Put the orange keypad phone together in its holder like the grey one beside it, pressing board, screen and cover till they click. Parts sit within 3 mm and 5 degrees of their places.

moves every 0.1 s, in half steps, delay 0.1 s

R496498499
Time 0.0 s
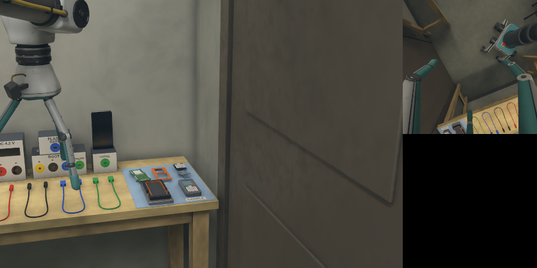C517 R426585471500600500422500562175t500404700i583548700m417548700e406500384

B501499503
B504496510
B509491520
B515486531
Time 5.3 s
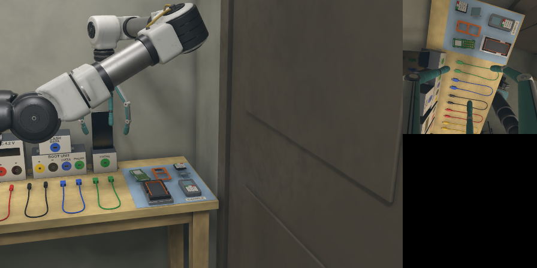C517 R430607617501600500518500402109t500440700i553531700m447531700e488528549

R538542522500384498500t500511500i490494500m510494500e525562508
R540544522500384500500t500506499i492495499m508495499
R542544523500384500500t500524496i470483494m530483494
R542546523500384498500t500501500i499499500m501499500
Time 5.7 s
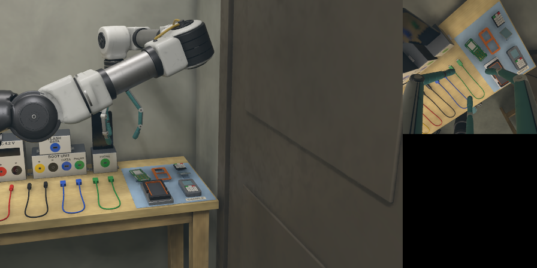C517 R437614621501600500576500434080t500453699i540523699m460523699e491538550

R542548523500384498500t500494501
R544554523500384498500
R549562527500384498500
R552570530500390498500i501501500
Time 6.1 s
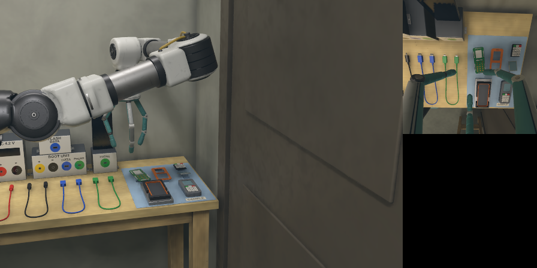C517 R445623626501600500600499496081t500453699i541523699m459523699e493544551

R554578530500416498500
R549580527500448498500
R542572521500476498500
R532558514
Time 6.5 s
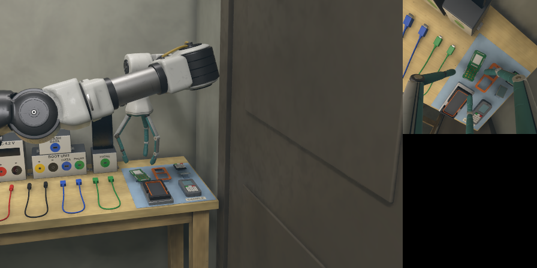C517 R453637631501600500591499540082t500453699i541524699m459523699e494549553

R518534509
hold
hold
hold
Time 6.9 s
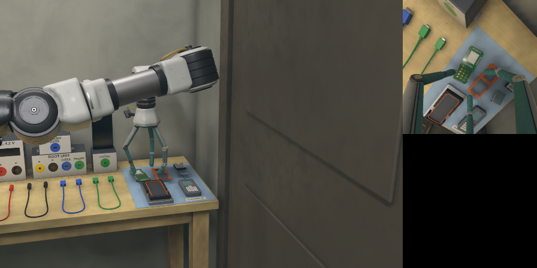C517 R457643633502600500591498542082t500453699i541524699m459523699e493549554

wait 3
R497494495
R495494495
hold
R497496495
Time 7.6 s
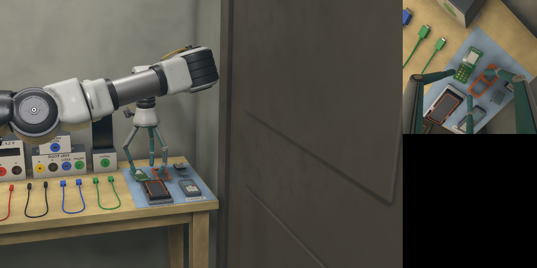C517 R456643633502600501591498542082t500453699i541524699m459523699e493550554

hold
hold
Rt500496500i484491500m516491500
Ri480488500m520489500
Ri480488500m520489500
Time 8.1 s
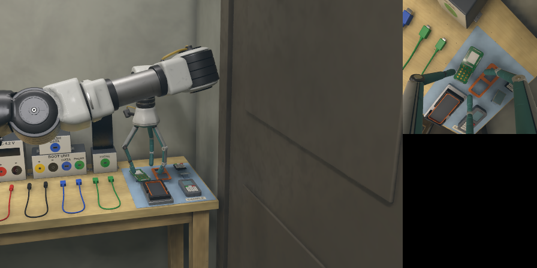C517 R456642633502600501591498542070t500450699i532519700m468518700e493550553

Ri488493500m513493500
hold
Rm503498500
hold
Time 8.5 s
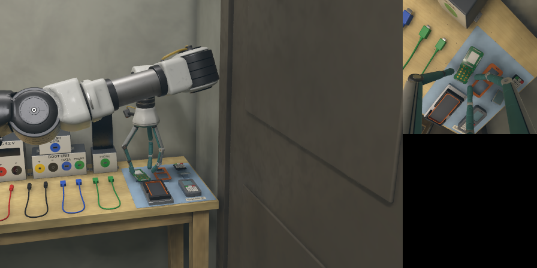C517 R456643633502600501591498542045t500449699i516509700m485509700e493550553

Ri499500500
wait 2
R499504496
R500512494
R500520492500498500500
R500520492
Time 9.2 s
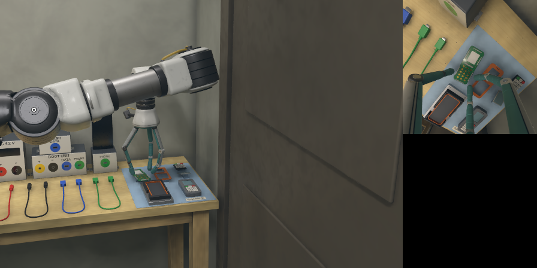C517 R457644632502600501591498542045t500449699i515509700m485509700e494550553

R500520494
R499518496
R499514498
R497508497
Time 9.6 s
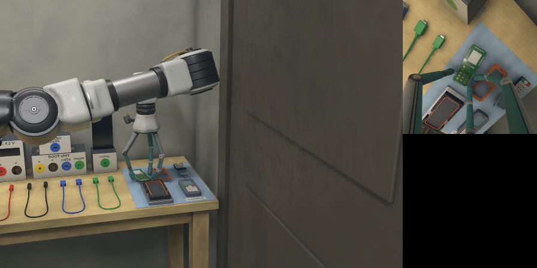C517 R457648632502600501590498543045t500449699i515509700m485509700e494551554

R493502494500504500500e502510500
R492498492500508500500
R492498492
hold
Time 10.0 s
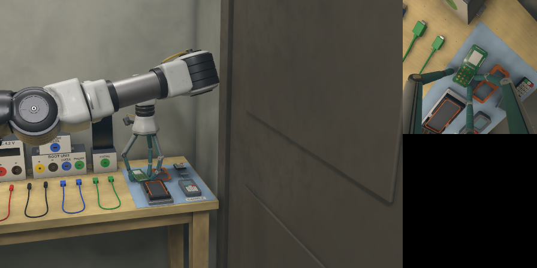C517 R456649631502600500592498540045t500449699i515509700m485509700e494552554

hold
hold
Rt500506500i498498501m502499501
hold
Rt500506500i497498500m503498500
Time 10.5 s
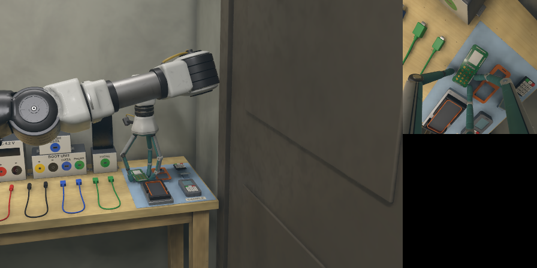C517 R455649631502600500592498540041t500452699i514508700m486508700e494552554

Rt500505500i496497499m504498499
Rt500506500i496497499m504497499
Rt500506500i496496499
Rt500507500
Rt500507499i496494498m503496499
Rm503495499
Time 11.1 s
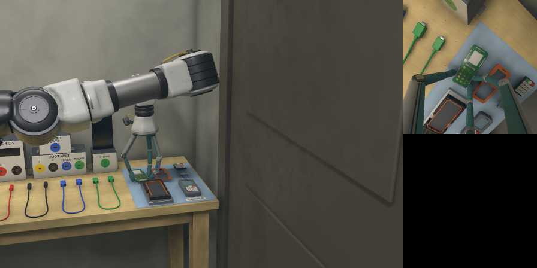C517 R455649631502600500592498540035t500455700i512508700m489507700e494552554

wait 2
R499482498
R499466496
R500454494
R503454488
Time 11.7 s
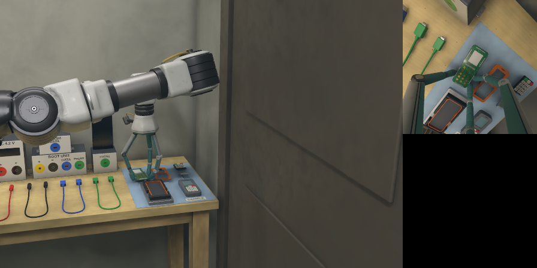C517 R456646631502600500592498540035t500455700i512508700m489507701e494552553

R506460483
R508466477498502500500
R510474469
R513480464496504499500
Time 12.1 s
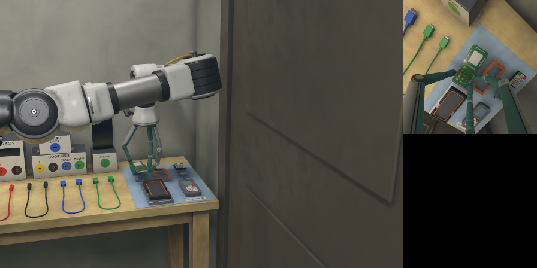C517 R457640629502600500592498539035t500455700i512508700m489507701e497555549

R520486451492506498500
R528490439490506498500
R532494419487508495500e512664460
R540496407483512494500e505656456
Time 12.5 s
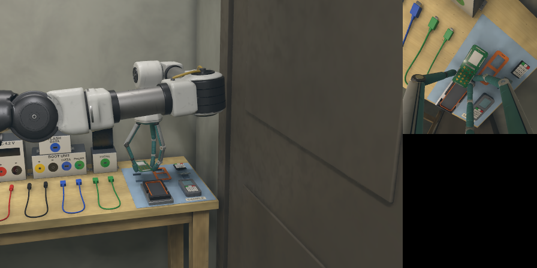C517 R461638621502600497593499537035t500455699i512508700m489507701e500574543

R544496400484514492500e502602451
R542494405484512492500e505562448
R537498419489508495500e510526445
R529504433491506496500e511510449
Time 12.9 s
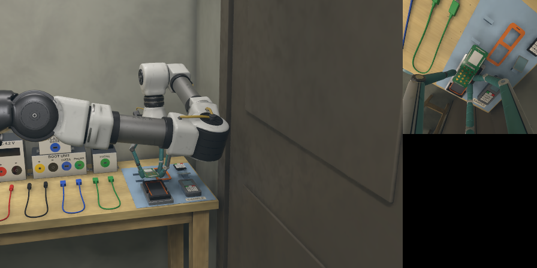C517 R468637605505599488595499530035t500455699i512508700m489507701e501589534

R523510448e510506453
R516512461e505510462
R508510475e502510476
Re501506486
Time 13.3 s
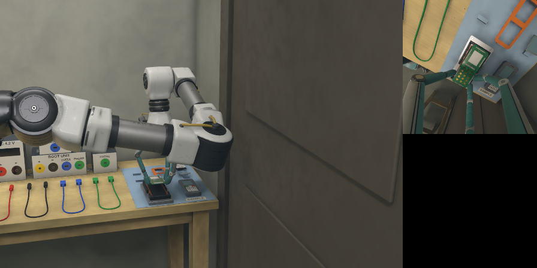C517 R472639597506599485596498529035t500455699i512508700m489507701e502591527

hold
hold
hold
R498502500500496498500
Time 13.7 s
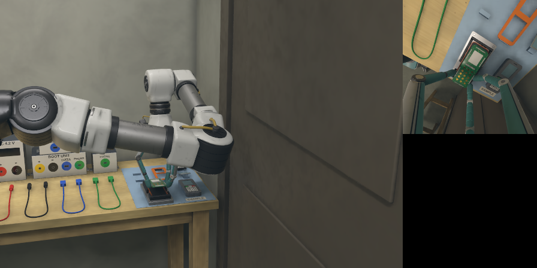C517 R472640596506599485596498529035t500455699i512508700m489507701e502591527

R496506499502492499500e504490493
R496508499
R497506497
R498506500e503488495
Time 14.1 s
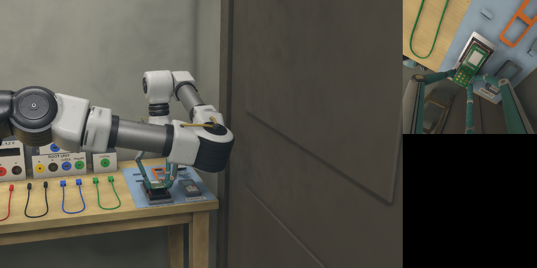C517 R472642596507599486595497532035t500455699i512508700m489507701e502590526

Re502486499
R500502500
R498502500e502488500
Re502488499
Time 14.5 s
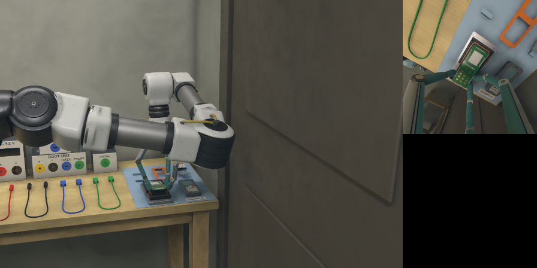C517 R472643596507599486595497532035t500455699i512508700m489507701e503588526

R498500500500498500500
hold
hold
hold
